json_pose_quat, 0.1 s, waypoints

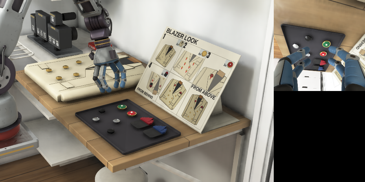R 740 31 100, 6 -33 -94, 98 21 -1, 49, tips 18 -32 146, 18 33 147, -18 32 146, -18 -32 146. Camera -33 -1248 744, 52 75 -40, 83 -56 3
{"arm": {"position": [0.740, 0.031, 0.100], "rotation": [0.130, 0.618, 0.767, -0.113], "gripper": 0.049, "thumb": [0.018, -0.032, 0.146], "index": [0.018, 0.033, 0.147], "middle": [-0.018, 0.032, 0.146], "ring": [-0.018, -0.032, 0.146]}}

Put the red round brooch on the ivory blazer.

{"arm": {"position": [0.779, -0.055, 0.080], "rotation": [0.138, 0.573, 0.801, -0.104], "thumb": [0.018, -0.031, 0.146], "middle": [-0.018, 0.033, 0.146]}}
